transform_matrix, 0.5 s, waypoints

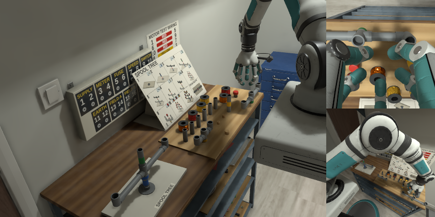R 413 -486 150, -1 1 -100, 81 59 0, 43, tips 0 -29 146, 28 -9 146, 17 24 147, -17 24 147, -28 -9 146. Base. Camera 12 757 767, 51 -70 -50, -84 -54 -10
matrix: -0.589 0.808 -0.007 0.413 0.808 0.589 0.010 -0.486 0.012 0.000 -1.000 0.150; gripper: 0.043; thumb: 0.000 -0.029 0.146; index: 0.028 -0.009 0.146; middle: 0.017 0.024 0.147; ring: -0.017 0.024 0.147; little: -0.028 -0.009 0.146
base: 0.000 0.000 0.000

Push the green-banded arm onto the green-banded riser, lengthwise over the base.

matrix: -0.589 0.808 -0.006 0.405 0.808 0.589 0.002 -0.536 0.006 -0.004 -1.000 0.145; index: 0.027 -0.009 0.147
